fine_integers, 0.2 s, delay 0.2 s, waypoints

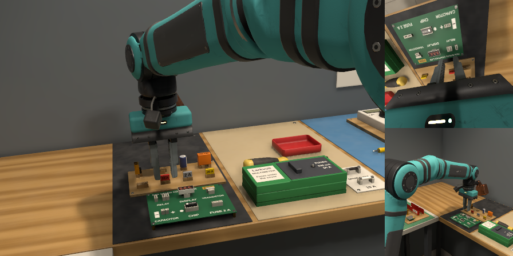R 757 -76 60, -1 0 -100, 34 94 0, 21. Camera 126 219 391, 82 -47 -33, -51 -86 -6
75748,-7596,6032,-5481,-30860,38,2145

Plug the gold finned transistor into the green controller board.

85275,-6689,5964,-5564,-30903,-6,2145
